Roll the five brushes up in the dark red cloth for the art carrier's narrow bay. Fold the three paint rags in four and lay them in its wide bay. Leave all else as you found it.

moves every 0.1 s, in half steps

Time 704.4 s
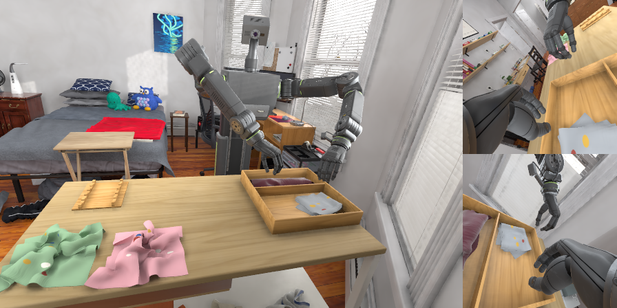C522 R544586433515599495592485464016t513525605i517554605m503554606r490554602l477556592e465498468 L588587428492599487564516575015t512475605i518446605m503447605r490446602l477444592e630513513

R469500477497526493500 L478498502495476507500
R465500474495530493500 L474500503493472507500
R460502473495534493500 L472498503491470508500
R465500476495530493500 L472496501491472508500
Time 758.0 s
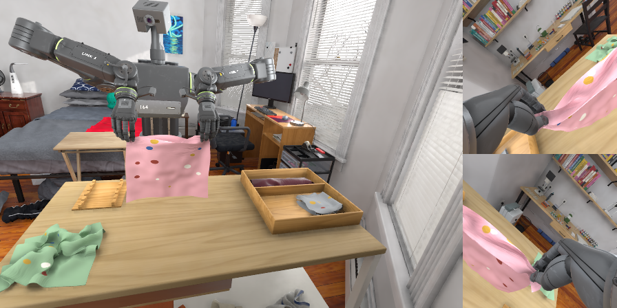C522 R428560416500600500526500403000t513531604i518543606m503544606r489538602l477540592e348497442 L482560431500600500474500597000t514465603i519453606m505457604r489461602l477460592e534505503

R499494504
hold
hold
hold
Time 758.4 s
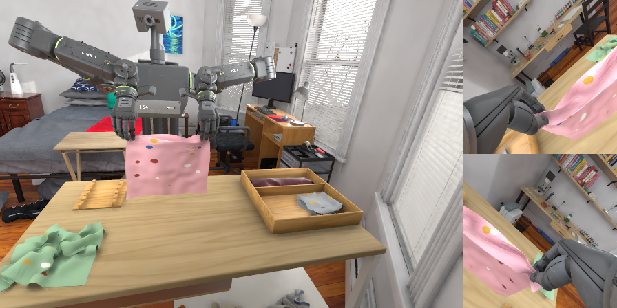C522 R428560417500600500526500403000t513531604i518543606m503544606r489538602l477540592e348496442 L482560431500600500474499597000t514465603i519453606m505457604r489461602l477460592e534504503

hold
hold
L498498502
hold
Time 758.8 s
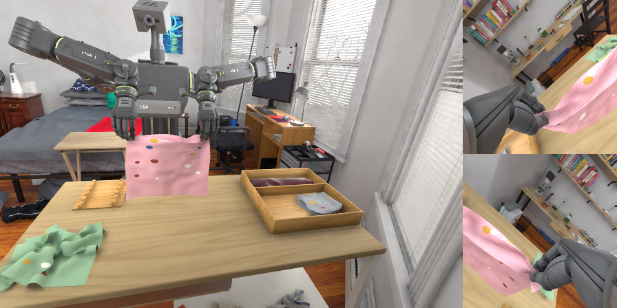C522 R428560417500600500526500403000t513531604i518543606m503544606r489538602l477540592e348496442 L482560431500600500474499597000t514465603i519453606m505457604r489461602l477460592e534504503

hold
hold
B500505500
L498498500 B500517500
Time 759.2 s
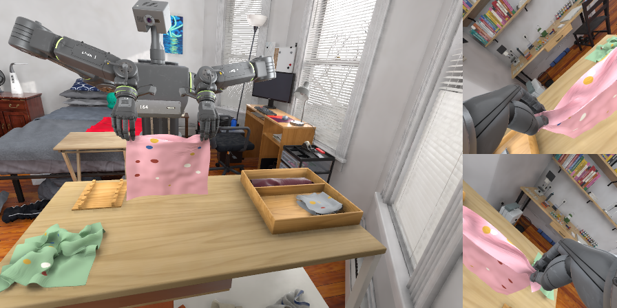C522 R428560417500600500526500403000t513531604i518543606m503544606r489538602l477540592e348496442 L482560431500600500474499597000t514465603i519453606m505457604r489461602l477460592e534504503

L500498502 B500533500
R509498504500500502500 B500546500
B500554500
B500555500
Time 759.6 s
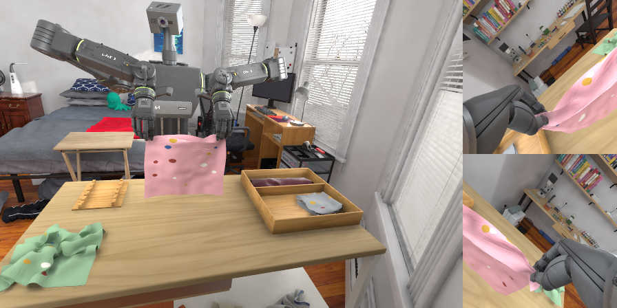C522 R445560421500600500526500403000t513531604i518543606m503544606r489538602l477540592e365496446 L498560435500600500474499597000t514465603i519453606m505457604r489461602l477460592e550504508

B500550500
B500539500
B500524500
hold
